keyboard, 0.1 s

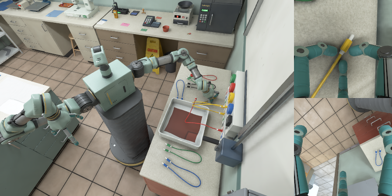R -443 691 345, 0 100 0, 100 0 10, 142, tips 0 -82 147, 71 41 147, -71 41 147. L 486 1118 820, 57 82 6, 81 -58 8, 26, tips 0 21 133, 18 -11 133, -18 -10 132. Base. Camera 1132, -6 79 61, 100 8 0

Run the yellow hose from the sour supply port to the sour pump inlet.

L> f2
